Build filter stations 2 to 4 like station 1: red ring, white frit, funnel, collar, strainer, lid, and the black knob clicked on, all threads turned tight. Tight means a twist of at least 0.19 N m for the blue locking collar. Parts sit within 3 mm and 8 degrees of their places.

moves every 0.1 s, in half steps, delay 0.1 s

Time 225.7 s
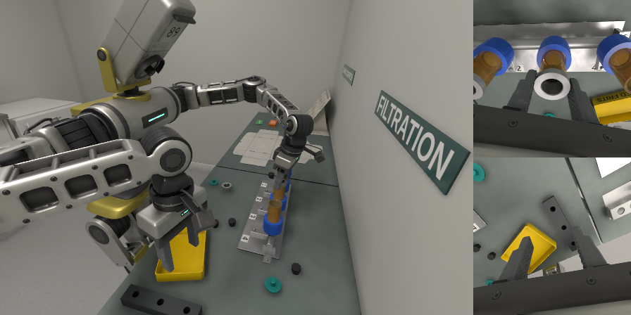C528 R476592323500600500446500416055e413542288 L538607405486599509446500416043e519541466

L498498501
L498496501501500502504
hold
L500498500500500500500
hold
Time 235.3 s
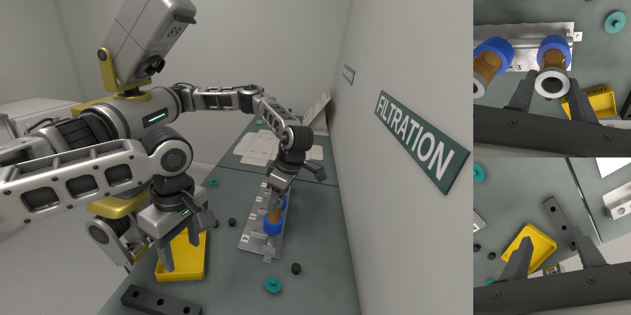C528 R477592323500600500446500416055e413542288 L530606379486599509446500416042e515545442

hold
hold
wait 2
L499480503
L497460506
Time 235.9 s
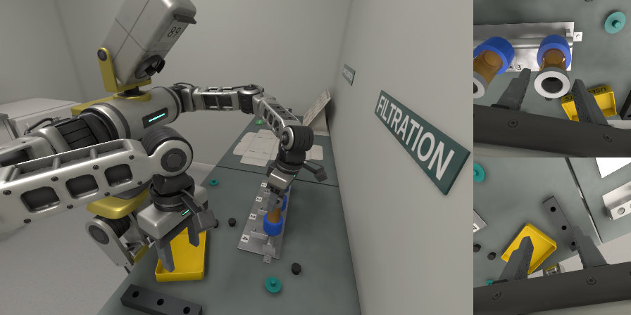C528 R477592323500600500446500416055e413542288 L530606379485599509446500416058e515545442

L488444520501500502500
L477446540503500505500
L462470569506500506500
L447502591507500508500
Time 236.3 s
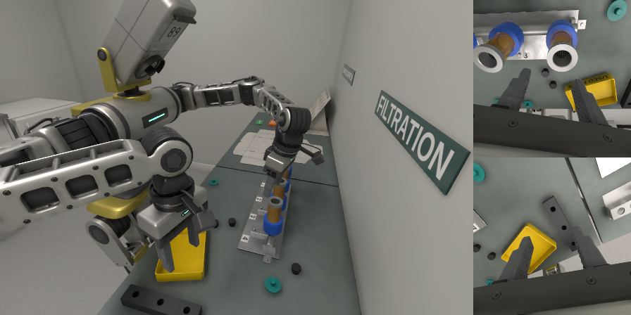C528 R476592323500600500446500416055e413542288 L527595385484598510446500416058e516540447

L441528601506500511500
L439544605507500512500
L437552605509500511500
L437552605509500511476
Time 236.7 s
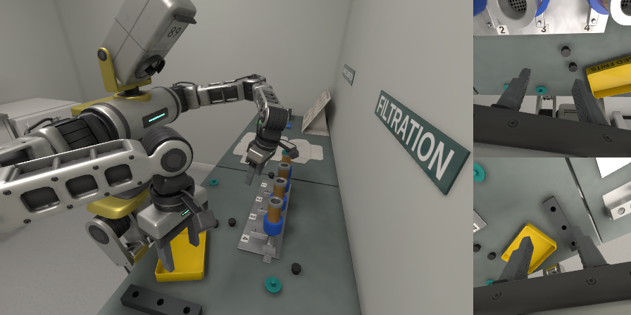C528 R477592323500600500446500416055e413542288 L514602406477596514446500416058e519540467

L440552606509500511500
L440550606507498512500
L439550605507500512500
L439550605509500511500e476518582
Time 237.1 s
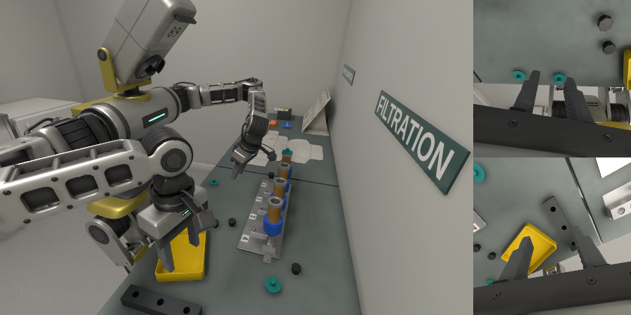C528 R477592323500600500446500416055e413542288 L501612428470593519447500415034e517546486

L439550605509500511500
L441548604508500510500
L441550601506500511500
L442550594506500511500
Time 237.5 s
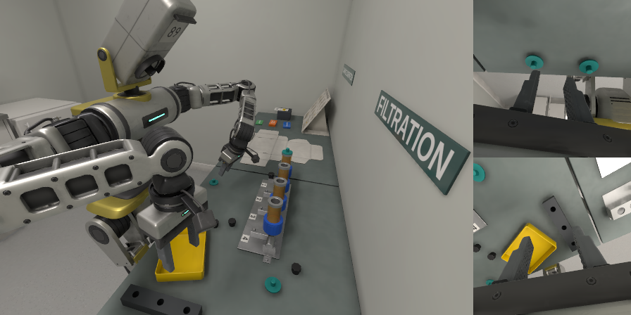C528 R477592323500600500446500416055e413542288 L487623450463590524446500416034e511551503

L449550578507500508500
L459546562505500504500
L471538539
L483528519501502502500
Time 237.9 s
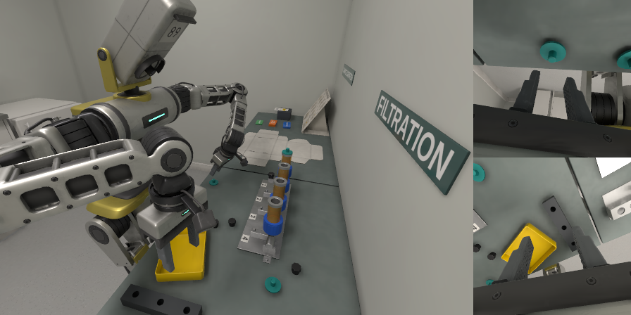C528 R477592323500600500446500416055e413542288 L477633465458587526447500415034e502556516

L492516507
hold
hold
hold
L502520499
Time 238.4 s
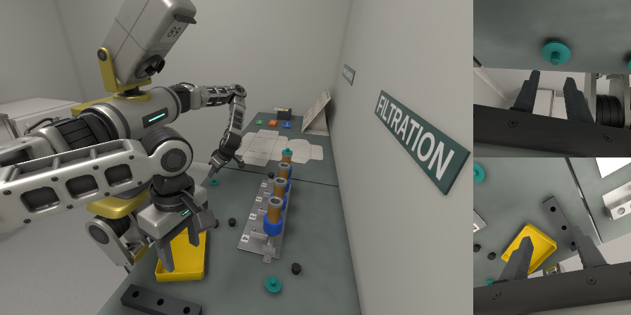C528 R476592323500600500446500416055e413542288 L475636467458587527446500416034e501558517

L502542499
L500544500
L500532500
L500518500
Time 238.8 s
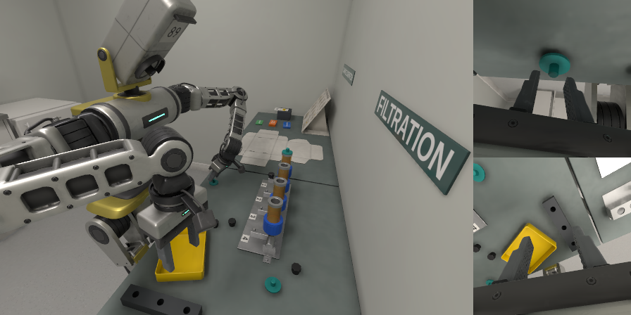C528 R477592323500600500446500416055e413542288 L475642467458586527446500416034e502561515

L500508500
hold
hold
L500500500500498500474
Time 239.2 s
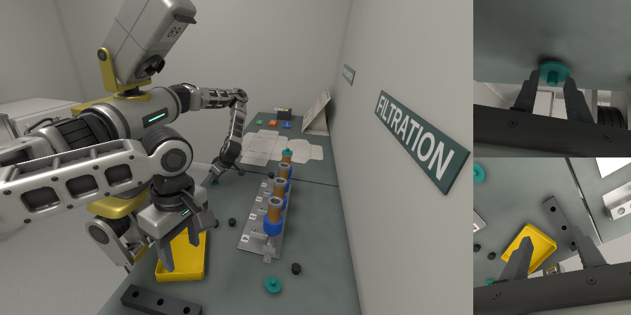C528 R477592323500600500446500416055e413542288 L475645467458587527446500416034e502562515

Le504492498
hold
hold
hold
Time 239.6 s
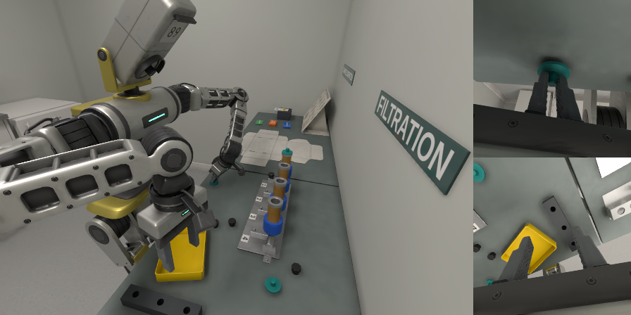C528 R476592323500600500446500416055e413542288 L475645467458587526447500415013e503561514

hold
L500478500500500500504
L502450499
L511420494500498500500
L521402488500494500500
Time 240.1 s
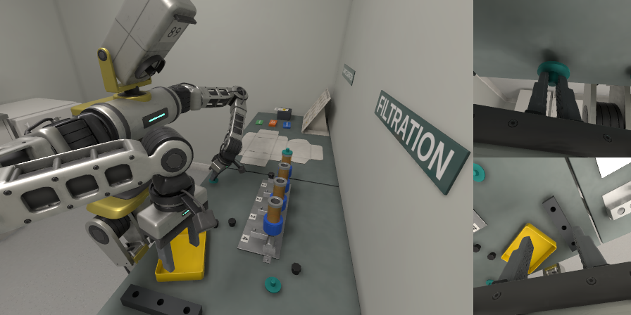C528 R477592323500600500446500416055e413542288 L476640467458587526447500415013e502559516

L539398479500488500500
L557404471501482502500
L576418460501476502500
L588434452501470502500e523468471
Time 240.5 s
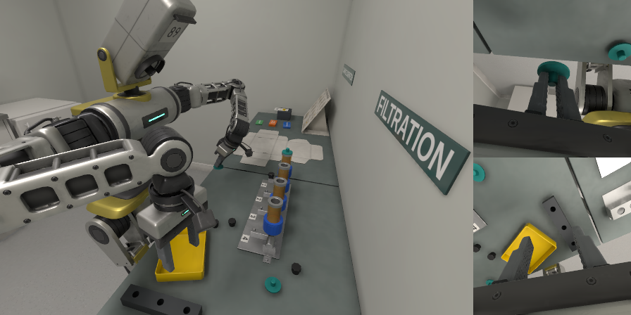C528 R476592323500600500446500416055e413542288 L483619463456587523454500411013e499551519

L596446447500468500500e529472461
L600452445500468500500e530476459
L601456447500468500500
L603456446500466500500
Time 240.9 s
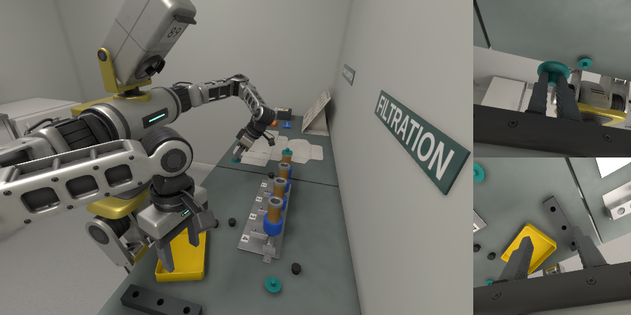C528 R476592323500600500446500416055e413543288 L503607452451586512475500403013e505545512

L603458446502466499500
L602458444501468497500
L598460446499468498500
L596464450499470498500
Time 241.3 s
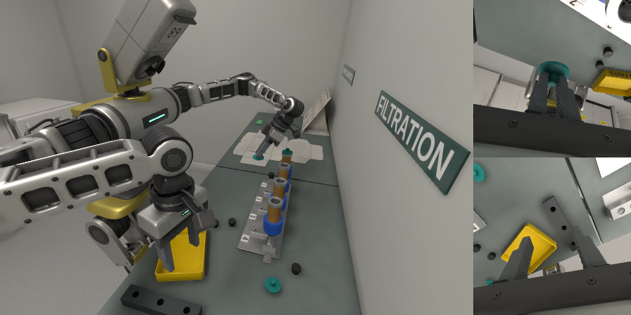C528 R477592323500600500446500416055e413543288 L528596440450587499502500400013e513542496

L583478456500474500500
L568494465500478500500
L543510479502486499500
L522520490501494497500
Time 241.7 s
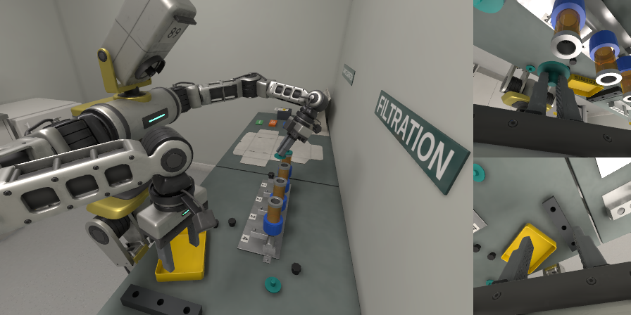C528 R477592323500600500446500416055e413543288 L543592432450586491519500402013e517542486

L508518498
L500508500500498500500
hold
L500500500
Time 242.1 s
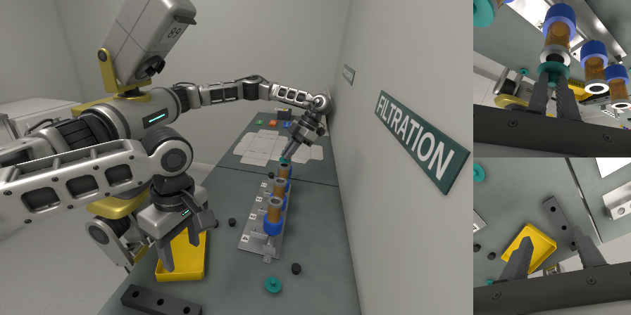C528 R477592323500600500446500416055e413543288 L546595431451587489522500402013e518543483

hold
hold
L500506500
L500510500
L501514502e500500500
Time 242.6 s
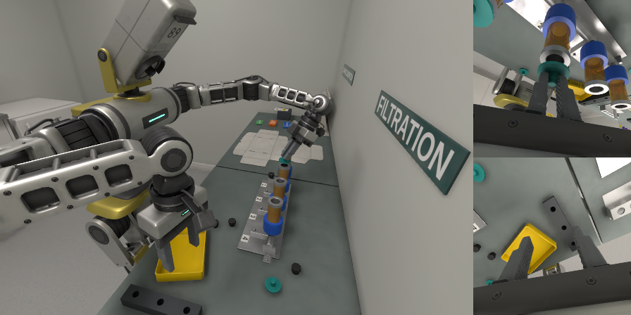C528 R476592323500600500446500416055e413543288 L546596430451587489522500402013e518544483

L501514502e500498500
L500516500
L500520500
L500514500
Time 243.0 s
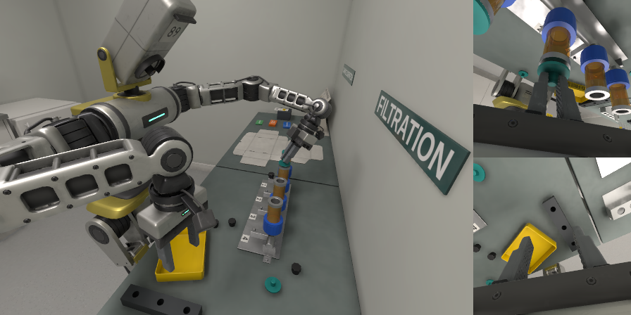C528 R477592323500600500446500416055e413542288 L546599431451587489522500402013e518544483

hold
hold
L500502500500500500519
hold
hold
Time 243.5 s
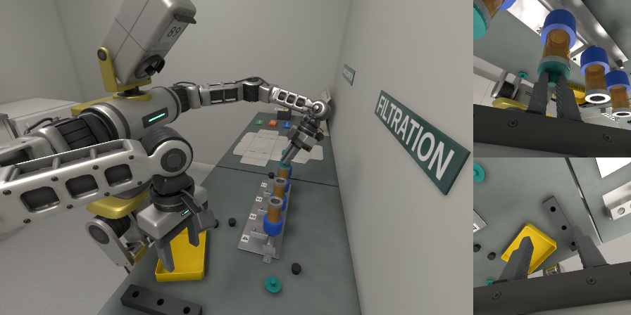C528 R476592323500600500446500416055e413542288 L546600431451587489522500402018e518545483

hold
L500498500
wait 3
L497478499500502500500
L491460500500504500500
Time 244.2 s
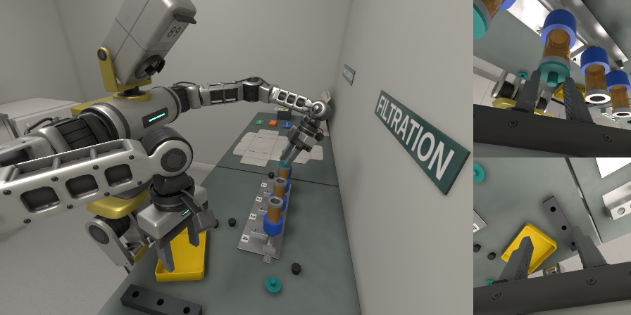C528 R477592323500600500446500416055e413542288 L546600431451587489522500402032e518545483

L467462502501512497500
L441480505500522496500
L417508507500530496500
L402532508500536496500
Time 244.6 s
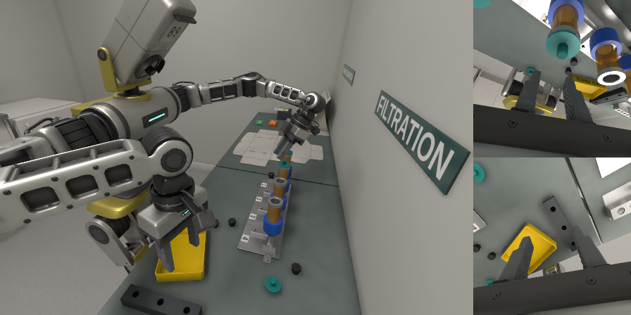C528 R477592323500600500446500416055e413542288 L537594431452588495510500401032e516541487

L396548510500538496500
L395554508499540494503
L395556508499540494500e496510514
L395554508499540494500e499506503
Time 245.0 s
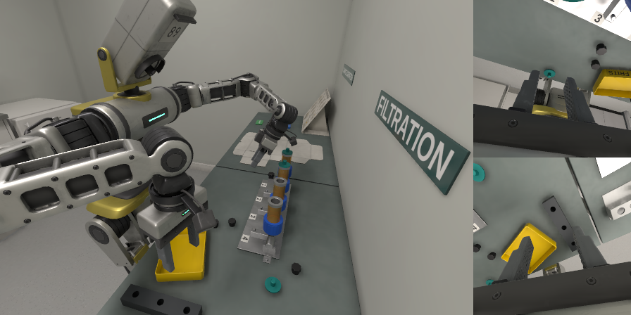C528 R477592323500600500446500416055e413542288 L512605433458590509478500402035e514543495

L395554508499540494500
L394554506497540495500
L395554505495540496500
L398554506495538496500
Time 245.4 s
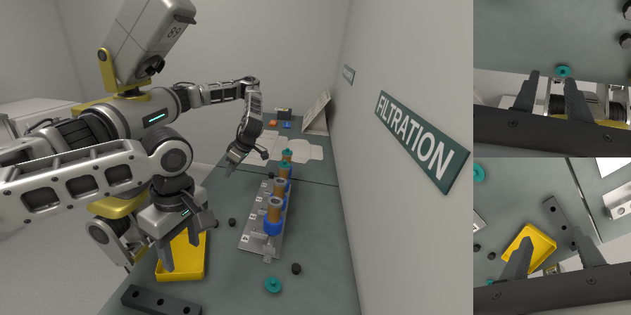C528 R476592323500600500446500416055e413542288 L492616434465592518454500411035e515545494

L399556508497536495500
L404556507498536496500
L417554507496530497500
L436552508496522497500e508536448
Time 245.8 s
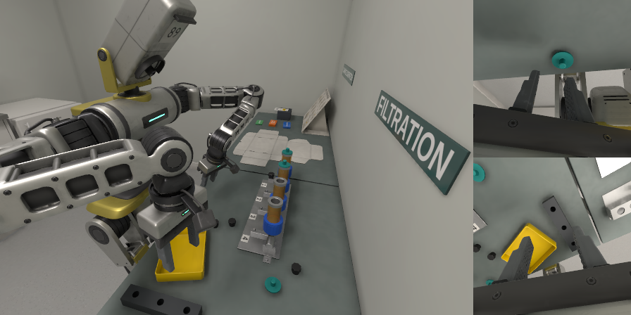C528 R477592323500600500446500416055e413542288 L472628435474593525432500427035e518552483

L461544508497512499500
L482534508
L494518506
L498506501500500500500
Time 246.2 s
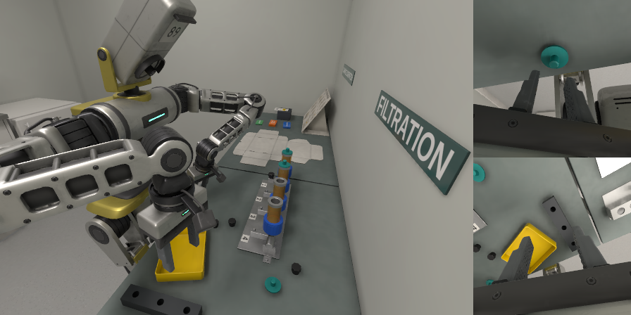C528 R477592323500600500446500416055e413542288 L464636437477594525426500432035e519559476

hold
hold
L501520502
L501542502
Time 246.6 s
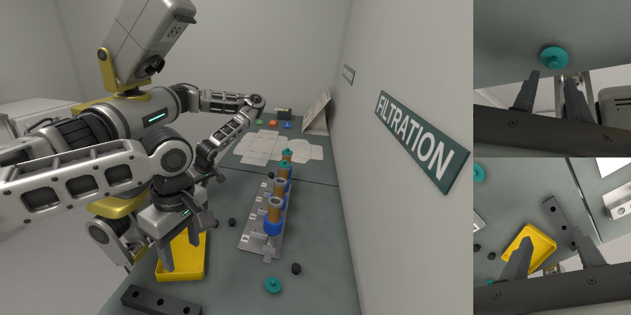C528 R477592323500600500446500416055e413542288 L464637436477594525426500433035e519560476

L498544501
L500532500
L500518500
L500508500
